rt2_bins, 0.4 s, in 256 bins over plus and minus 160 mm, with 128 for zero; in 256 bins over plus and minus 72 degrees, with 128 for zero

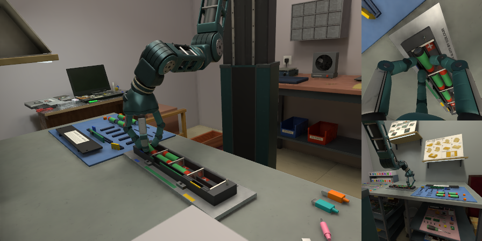R 512 -6 900, 0 0 -100, -28 96 0, 27, tips 0 -20 152, 23 13 152, -17 10 151. Base. Camera 943 507 1161, -72 -63 -29, -64 77 -8

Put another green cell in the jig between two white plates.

0 128 128 130 128 128 128 196 128 127 129 126 127 128 127 129 129 128 128 128
